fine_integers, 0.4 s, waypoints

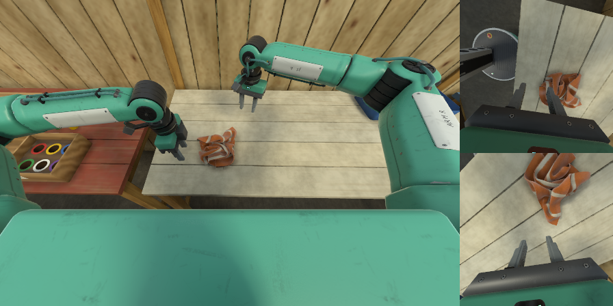R 624 -73 996, -1 -1 -100, 41 91 -2, 41. L 408 164 996, 0 -9 -100, 100 0 0, 44. Base. Head 0 58. Camera 125 1 1438, 53 0 -85, 0 -100 0
62373,-7334,99648,-6641,-30590,227,4083,40760,16428,99585,21716,21788,-1062,4413,0,0,0,4,10106

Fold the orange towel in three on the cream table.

63427,-5820,96121,-11078,-29239,370,4082,40756,16441,99583,21722,21792,-1054,4413,-1,3,0,-5,10092
